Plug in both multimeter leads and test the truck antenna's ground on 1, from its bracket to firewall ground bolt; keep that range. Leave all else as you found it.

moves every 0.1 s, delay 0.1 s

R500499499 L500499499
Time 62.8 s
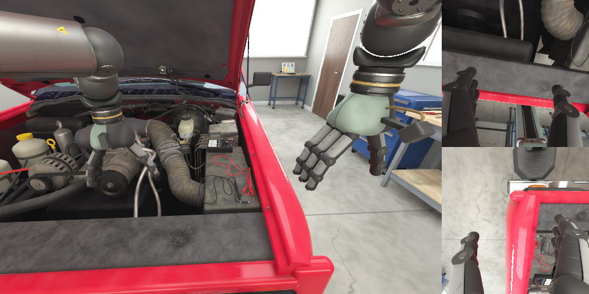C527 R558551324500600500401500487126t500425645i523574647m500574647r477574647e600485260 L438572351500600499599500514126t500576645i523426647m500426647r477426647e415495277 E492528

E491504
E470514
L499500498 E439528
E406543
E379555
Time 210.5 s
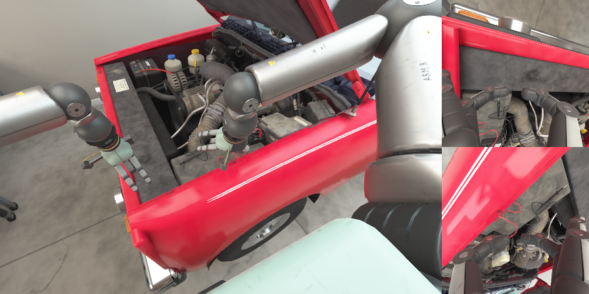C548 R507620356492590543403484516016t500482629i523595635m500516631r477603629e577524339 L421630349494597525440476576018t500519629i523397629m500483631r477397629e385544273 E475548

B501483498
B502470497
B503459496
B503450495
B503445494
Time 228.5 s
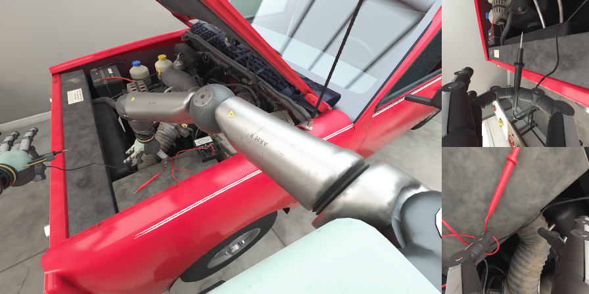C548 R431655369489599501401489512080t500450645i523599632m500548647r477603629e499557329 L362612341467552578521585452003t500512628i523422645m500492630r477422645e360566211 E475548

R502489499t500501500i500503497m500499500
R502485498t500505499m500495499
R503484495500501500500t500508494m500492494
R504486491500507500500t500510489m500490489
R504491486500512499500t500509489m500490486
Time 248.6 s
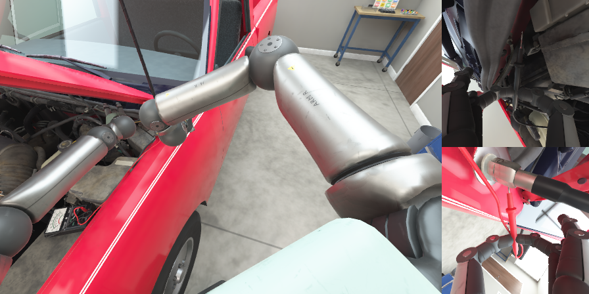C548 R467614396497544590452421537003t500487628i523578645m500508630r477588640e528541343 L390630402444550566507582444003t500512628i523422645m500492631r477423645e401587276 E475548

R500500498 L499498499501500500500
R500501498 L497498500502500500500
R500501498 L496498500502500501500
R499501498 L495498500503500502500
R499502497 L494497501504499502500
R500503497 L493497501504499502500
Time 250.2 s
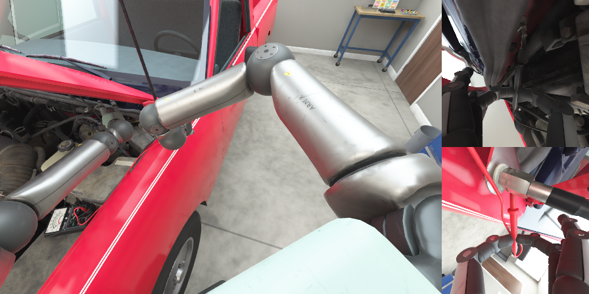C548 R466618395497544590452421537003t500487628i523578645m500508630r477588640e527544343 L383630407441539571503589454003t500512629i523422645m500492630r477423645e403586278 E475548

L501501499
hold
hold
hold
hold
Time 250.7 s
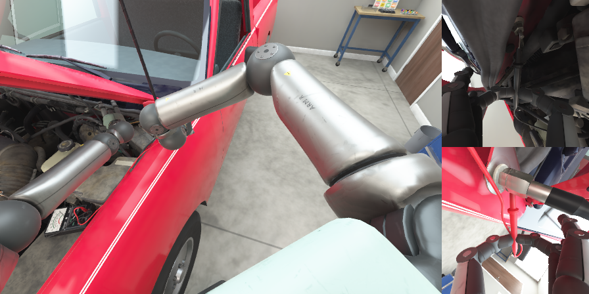C548 R466618395497544590452421537003t500487628i523578645m500508630r477588640e527544343 L383631407441539570503589454003t500512629i523422645m500492630r477423645e404586279 E475548

hold
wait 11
R503497498 L502493490
R504494498 L503486481500501501500
R505490498500499500500 L501483473500504502500
R506489498 L501485470500508502500e465495474
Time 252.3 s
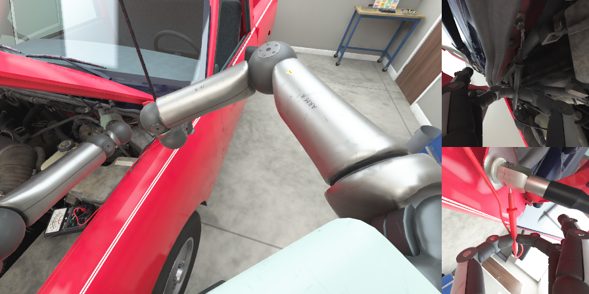C548 R467616395496544590452421537003t500487628i523578645m500508630r477588640e528543343 L383628402441538571502589454003t500512629i523422645m500492630r477423645e398586275 E475548

R508488499501498500500e508485500 L503487471500514504500
R509488498e508481499 L505488473500521506500
R510488495500496500500e512483500 L507489473500525507500
R510490491500494500500 L507490472500525507500
R509491490500493500500 L506489470499525507500
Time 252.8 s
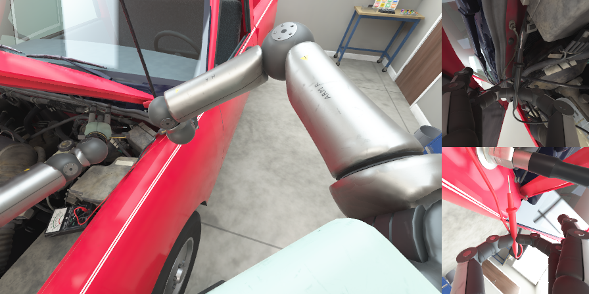C548 R472610394490544589449421533003t500487628i523578645m500508630r477588640e536534344 L387621386468534589475587458003t500512629i523422645m500492630r477423645e374578252 E475548

R507492489500492500500 L504489468499522505500
R504492488500491500500e527497503 L501489462498511496500t500492496m500514491
R503491488500491500500e528499503 L497488457495500487500
R503490489500490500500e528494501 L495488453494495484500
R502491488499490500500 L492487450494493483500
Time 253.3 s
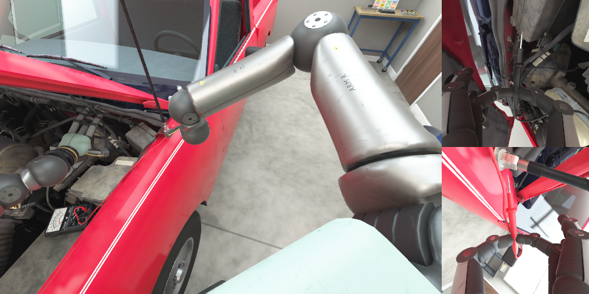C548 R473606389477544587444421526003t500487628i523578645m500508630r477588640e547532345 L386616367486540591476587458003t500512629i523422645m500492630r477423645e365573234 E475548

R501494485497494502500 L492489450493493483500
R499498483494498503500 L490490450493494484500
R497499480491499504500 L487494451490500491500e495479463
R497499476489499504500 L484498451487506500500e496478463
R497499472488499505500 L483501452485511506500
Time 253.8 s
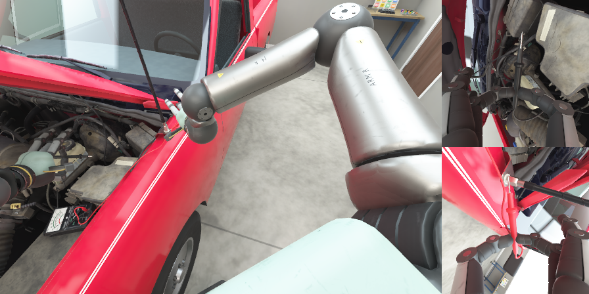C548 R471604378468553578446421531003t500487628i523578645m500508630r477588640e556529344 L380612337492558581497581442003t500512629i523422645m500492630r477423645e360560207 E475548

R497499469487499506500 L482504452483514509500
R498500468486499506500e509498499 L481505453483516511500
R497500468485499506500e507496498 L481506453483516512500
R494500468485499507500 L480506452482516512500
R492500468486498506500 L481506453483516511500
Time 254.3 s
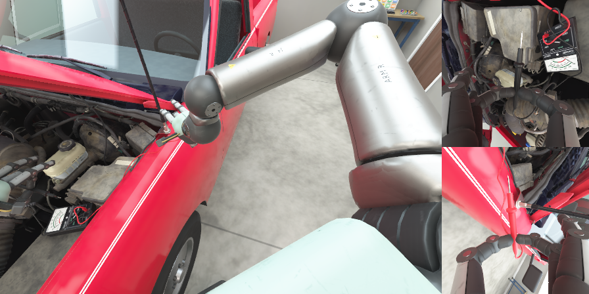C548 R469605363460566564454426548003t500487628i523578645m500508630r477588640e559527344 L370616313498577564467560427003t500512629i523422645m500492630r477423645e360555195 E475548

R489501470490494502500 L482507453484517510500
R485501470494488498500 L483509452484518509500
R481502471496485496500 L485511453487519505500
R478503471496485496500e487500501 L486513452489521502500
R477503471497485497500e484499500 L487515451489522501500
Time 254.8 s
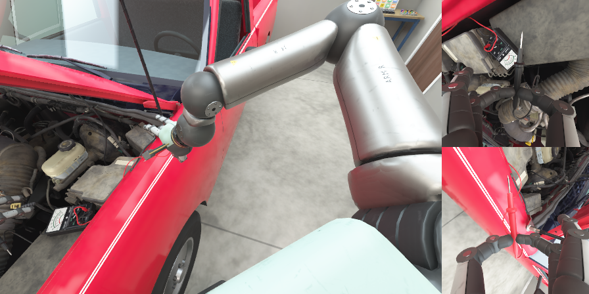C548 R460606346452575545444434550003t500487628i523578645m500508630r477588640e558528344 L361621287504591541435533432003t500512629i523422645m500492630r477423645e363553185 E475548

R479502473497486497500 L489515453489521501500
R481502476497487496500 L489515453489521501500
R483502479498488497500 L489514453489521501500
R485501481498490498500 L490514455490521501500
R487501483498491498500 L490515455490521501500
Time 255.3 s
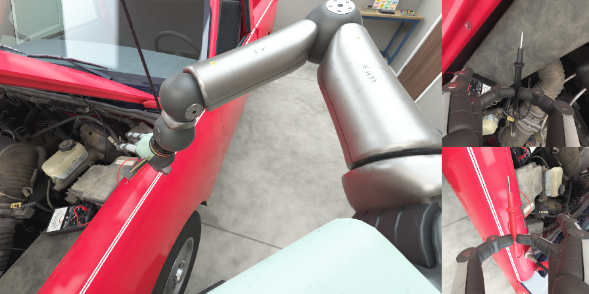C548 R448608333447580529429440537003t500487628i523578645m500508630r477588640e550528344 L354630261515597519412522458003t500512629i523422645m500492630r477423645e366552179 E475548

R491500486498493499500 L493516461492518501500
R493500489498494499500 L496518468494516501500
R497500494 L499521476496515501500
R501500498500499500500 L502521483498512501500
L503519489499510501500
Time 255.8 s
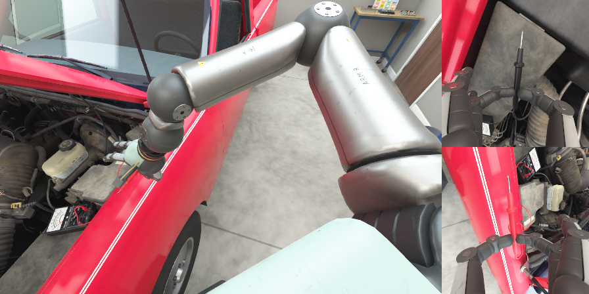C548 R443609327447582521424443531003t500487628i523578645m500508630r477588640e545529345 L351642242517598502402517488003t500512629i523422645m500492630r477423645e367552176 E475548

L503515492500507501500
L502508496
L502502497500501500500
hold
hold
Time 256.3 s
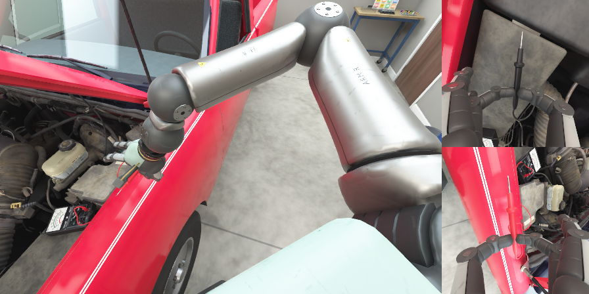C548 R443609327447582521424443531003t500487628i523578645m500508630r477588640e545529345 L351646240517599501402517495003t500512629i523422645m500492630r477423645e367552176 E475548

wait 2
R502499500 L502498501
R502499501
hold
L502499500
Lt500492495m500513492
hold
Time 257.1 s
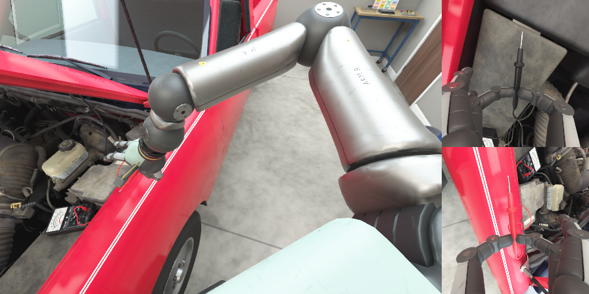C548 R443609328447582521424443531003t500487628i523578645m500508630r477588640e546529345 L351646240517599501402517495003t500512629i523422645m500492630r477423645e367552176 E475548

L502501499
L502505499
L503510498
L504513498
L504513498
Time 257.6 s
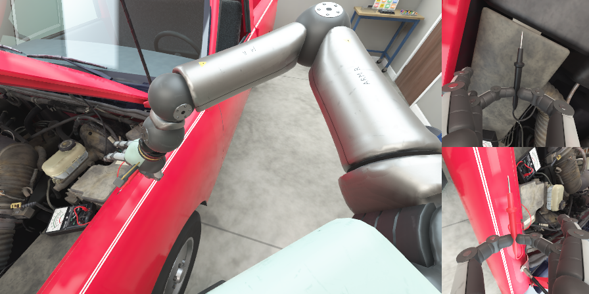C548 R443609328447582521424443531003t500487628i523578645m500508630r477588640e546529345 L352649240517599500402517495003t500512629i523422645m500492630r477423645e366553176 E475548

L503512498501500500500
L503511498
L503509498
L502506498
hold
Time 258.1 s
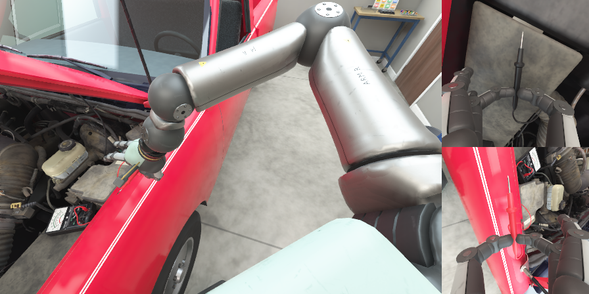C548 R443609328447582521424443531003t500487628i523578645m500508630r477588640e546529345 L353656239517598501402517495003t500512629i523422645m500492630r477423645e366553177 E475548

hold
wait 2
L502500500
L502503500
L502504500
L501504500
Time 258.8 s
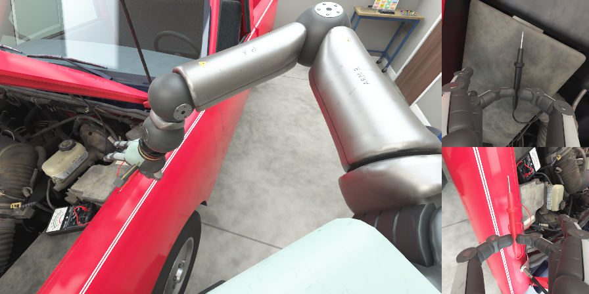C548 R443609328447582521424443531003t500487628i523578645m500508630r477588640e546529345 L353658239517599501402517495003t500512629i523422645m500492630r477423645e366554177 E475548

L501504499
L502504499
L502503499
L501502500500500500500
L501498499
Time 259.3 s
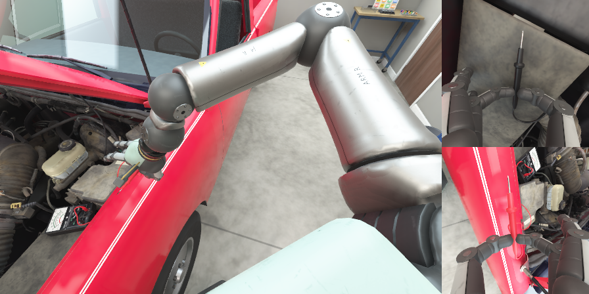C548 R443609328447582521424443531003t500487628i523578645m500508630r477588640e546529345 L353660239517599501402517495002t500512628i523422645m500492630r477423645e366554178 E475548

hold
L501499500
hold
hold
hold
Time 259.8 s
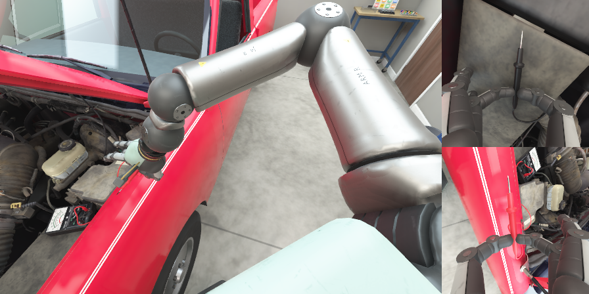C548 R443609328447582521424443531003t500487628i523578645m500508630r477588640e546529345 L353660239517598501402517495002t500512628i523422645m500492630r477423645e366554178 E475548

Lt500496498m500508496
Lt500499500m500501500
Lt500501500m500499500
hold
Lt500501499m500500499
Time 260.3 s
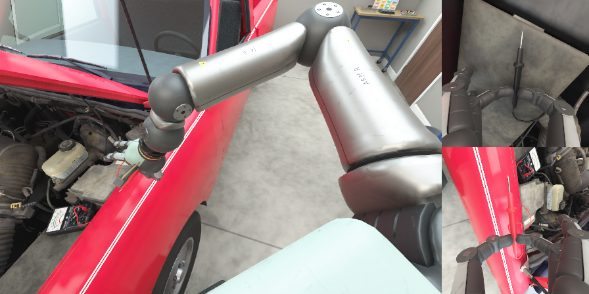C548 R443609328447582521424443531003t500487628i523578645m500508630r477588640e546529345 L353660239517598501402517495005t500513629i523422645m500490631r477423645e366554178 E475548

Lt500502499m500500499
Lt500505500i500497499m500495499r500497499
Lt500506500i500487493m500493499r500488494
Lt500504501i500482489m500495500r500482490
Lt500503501i500483489r500484490
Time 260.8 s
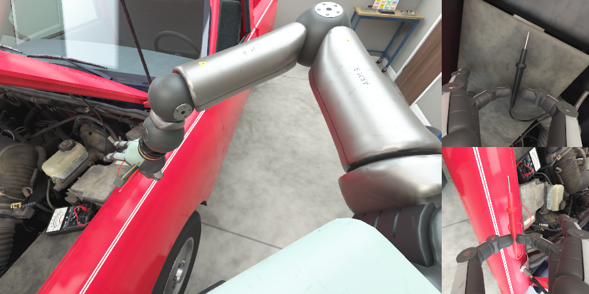C548 R443609328447582521424443531003t500487628i523578645m500508630r477588640e546529345 L353660239517598501402517495014t500517628i523414642m500485630r477416642e366554178 E475548

L501496499i500488491r500486490
L500489499t500502501i500493494
L498481501t500500501i500497497r500494495
L495476502t500498500i500496496
L492471503i500497498
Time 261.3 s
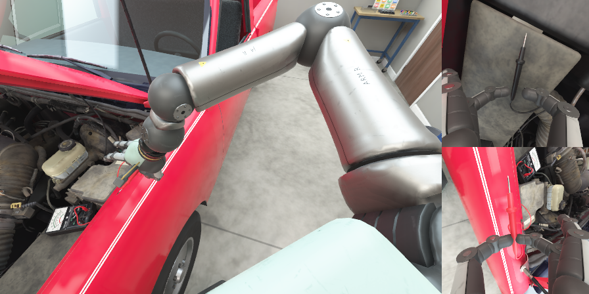C548 R443609328447582521424443531003t500487628i523578645m500508630r477588640e546529345 L352654239517598501402517495017t500519629i523402633m500484630r477399630e366553177 E475548

L491468505
L493472506i500496496
L496483504
L499492501
L500495500
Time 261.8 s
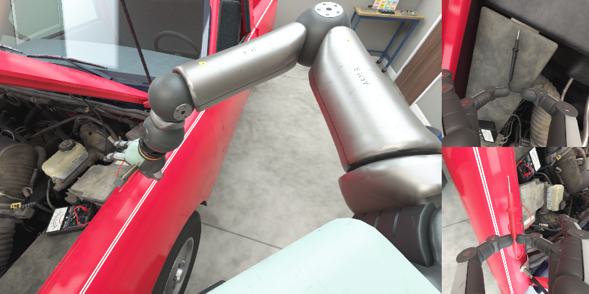C548 R443609328447582521424443531003t500487628i523578645m500508630r477588640e546529344 L348642242517598501402517495016t500517629i523398629m500484630r477398629e366552178 E475548

L500494500
L500494500
L500494500e499499504
L500494501e498500505
L500495501e499500504
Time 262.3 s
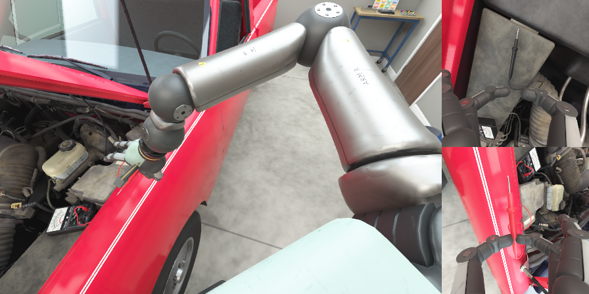C548 R443609328447582522424443531003t500487628i523578645m500508630r477588640e546529345 L347640242517598501402517495016t500517629i523398629m500484630r477398629e366553178 E475548

L500495500e499500502
Re500500500 L500494500e498490505
Re499500499 L501494500e498489506
Re499500499 L500492502e498488507
L498484504e498485509
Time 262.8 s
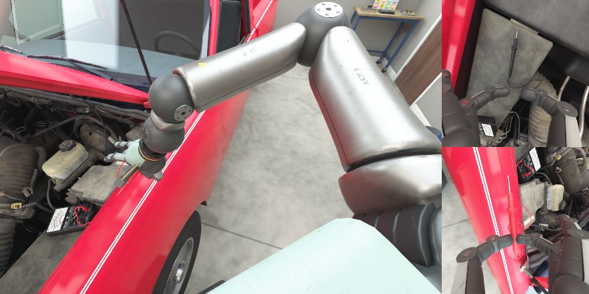C548 R443609328447582522424443531003t500487628i523578645m500508630r477588640e546529344 L346638242517598501402517495016t500517629i523398629m500484630r477398629e366551178 E475548

L496478506e497480512
L496475508e497477513
L495475508e498474513
L498480508e498479514
L500488505
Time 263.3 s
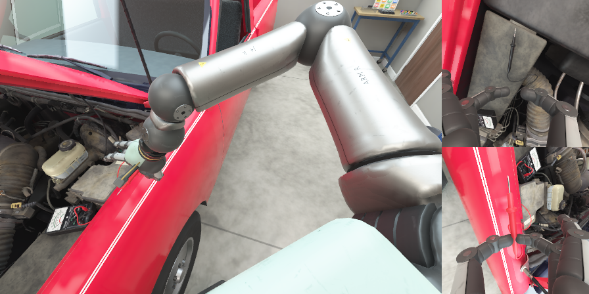C548 R443608328447582522424443531003t500487628i523578645m500508630r477588640e546528344 L343629245517599501402517495016t500517629i523398629m500484630r477398629e365540182 E475548

hold
hold
hold
hold
L503499498
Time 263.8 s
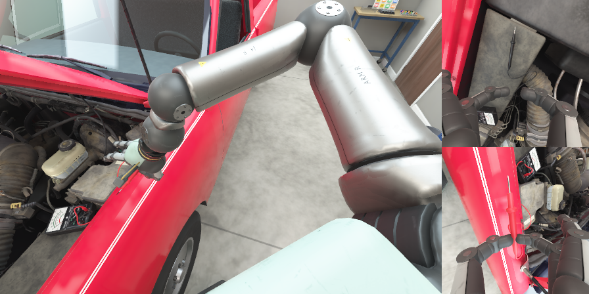C547 R443608328447582522424443531003t500487628i523578645m500508630r477588640e546528344 L343628245517599501402517495016t500517629i523398629m500484630r477398629e365539182 E475548

L504499497
hold
hold
hold
B500500503
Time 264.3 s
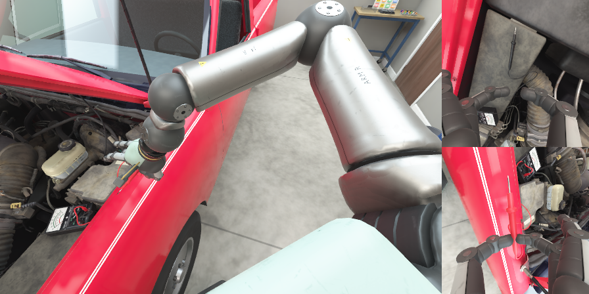C548 R443608328447582521424443531003t500487628i523578645m500508630r477588640e546528344 L343629245517599501402517495016t500517629i523398629m500484630r477398629e365539182 E475548

B499502511
B498504523
L501499496 B497506535
B496508545
B495510555
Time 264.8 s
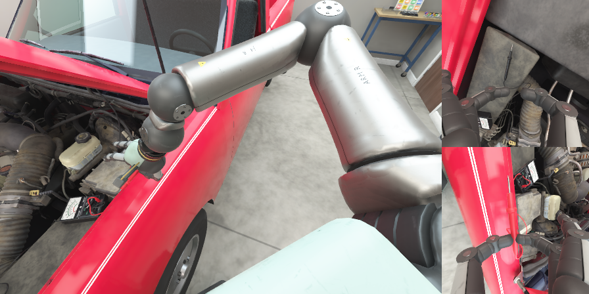C548 R443609327447582521424442531003t500487628i523578645m500508630r477588640e545528344 L343628244517599501402517495016t500517629i523398629m500484630r477398629e365539181 E475548

B494511562
B494512568
L503498498500500500500 B493513573
B493513576
L503499498 B493513576
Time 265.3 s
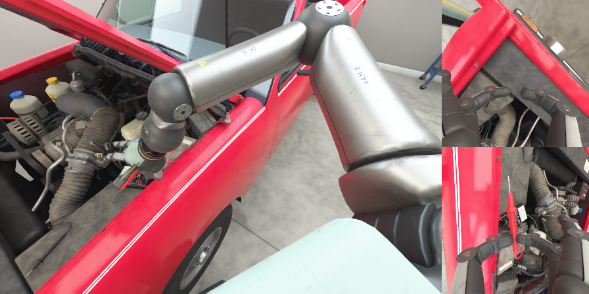C548 R444609327447582521424443531003t500487628i523578645m500508630r477588640e546528344 L343629244517598501402517495016t500517629i523398629m500484630r477398629e366539181 E475548

B493513576
B493512573
B493511566
B494510559
B495509551
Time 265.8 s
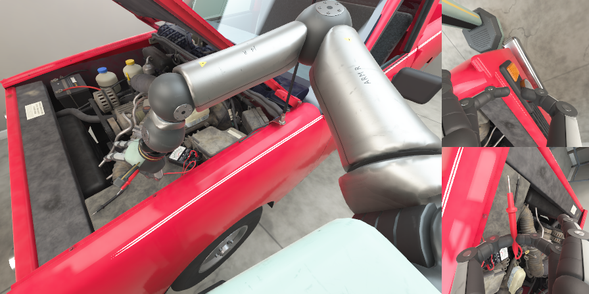C547 R444608328447582522424443531003t500487628i523578645m500508630r477588640e546528345 L344629245518598501402518495016t500517629i523398629m500484630r477398629e366539182 E475548

B497507540
B498505530
B499503518
B499501507
hold
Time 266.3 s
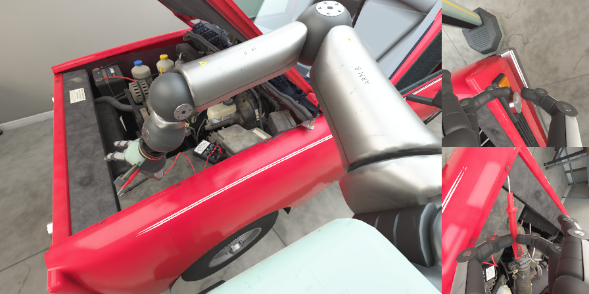C547 R444609328447582522424443531003t500487628i523578645m500508630r477588640e547529345 L344629245518598501402518495016t500517629i523398629m500484630r477398629e366539183 E475548

hold
hold
hold
hold
hold
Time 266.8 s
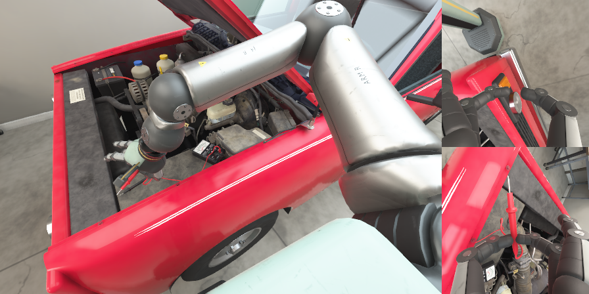C548 R443609328447582521424443531003t500487628i523578645m500508630r477588640e546528344 L343629245517598501402517495016t500517629i523398629m500484630r477398629e365539182 E475548

hold
hold
hold
R498506503498502497500
R494514507496504493500
